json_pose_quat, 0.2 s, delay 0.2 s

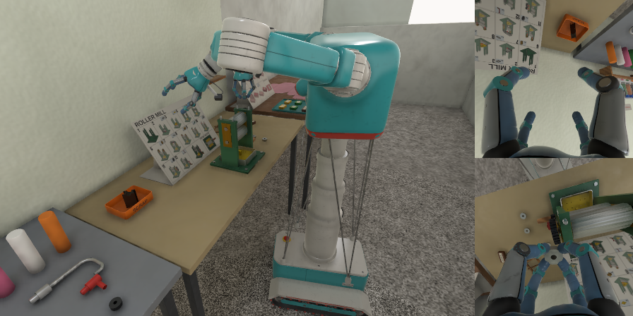R 401 -130 284, 1 0 -100, 96 28 1, 21, tips 0 -17 122, 17 0 122, 0 17 122, -17 0 122. L 546 237 382, 77 10 -63, -53 66 -54, 96, tips 0 55 123, 55 0 123, 0 -55 123, -55 0 123. Base. Camera 152 1015 619, 22 -84 -49, -97 -22 -6
{"right": {"position": [0.401, -0.130, 0.284], "rotation": [0.004, 0.602, 0.798, 0.001], "gripper": 0.021, "thumb": [0.000, -0.017, 0.122], "index": [0.017, 0.000, 0.122], "middle": [0.000, 0.017, 0.122], "ring": [-0.017, 0.000, 0.122]}, "left": {"position": [0.546, 0.237, 0.382], "rotation": [0.408, -0.392, 0.814, -0.136], "gripper": 0.096, "thumb": [0.000, 0.055, 0.123], "index": [0.055, 0.000, 0.123], "middle": [0.000, -0.055, 0.123], "ring": [-0.055, 0.000, 0.123]}, "base": [0.000, 0.000, 0.000]}

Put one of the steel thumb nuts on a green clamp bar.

{"right": {"position": [0.433, -0.050, 0.287], "rotation": [0.005, 0.478, 0.878, 0.002], "gripper": 0.006, "thumb": [0.000, -0.006, 0.117], "index": [-0.001, 0.000, 0.112], "middle": [0.000, 0.001, 0.114], "ring": [0.001, 0.000, 0.112]}, "left": {"position": [0.546, 0.237, 0.381], "gripper": 0.097, "ring": [-0.056, 0.000, 0.123]}, "base": [0.000, 0.000, -0.001]}
